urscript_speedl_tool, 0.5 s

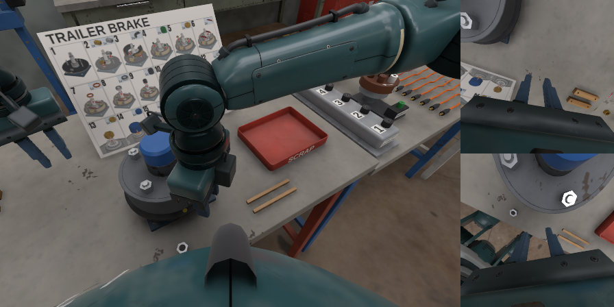R -38 338 196, 1 100 0, 30 0 95, 34. L -337 325 282, 1 100 0, -78 0 -63, 25. Base. Camera 451, 0 75 66, 100 0 0

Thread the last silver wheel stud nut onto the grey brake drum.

speedl(in_tool([0.030, -0.055, 0.049, 0.00, 0.00, -1.79]), a=5) # right
rq_move(176) # right
speedl(in_tool([0.000, 0.000, 0.000, 0.00, 0.00, 0.00]), a=5) # left
rq_move(197) # left
set_base([0.000, 0.000, 0.000])
